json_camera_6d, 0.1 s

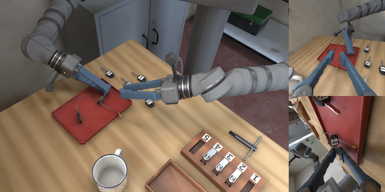R -134 -25 847, 82 51 26, -39 17 90, 6. L -53 -14 736, -94 7 34, 28 -45 85, 17. Camera 1586, 3 -62 -78
{"right": {"position": [-0.134, -0.025, 0.847], "rotation": [-0.416, 0.844, -0.337, -0.391, 0.168, 0.905], "gripper": 0.006}, "left": {"position": [-0.053, -0.014, 0.736], "rotation": [-0.209, -0.890, -0.406, 0.276, -0.452, 0.848], "gripper": 0.017}}

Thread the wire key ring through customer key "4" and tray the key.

{"right": {"position": [-0.133, -0.024, 0.847], "rotation": [-0.417, 0.845, -0.336, -0.396, 0.164, 0.904], "gripper": 0.017}, "left": {"position": [-0.048, -0.018, 0.731], "rotation": [-0.206, -0.890, -0.408, 0.280, -0.453, 0.846], "gripper": 0.037}}
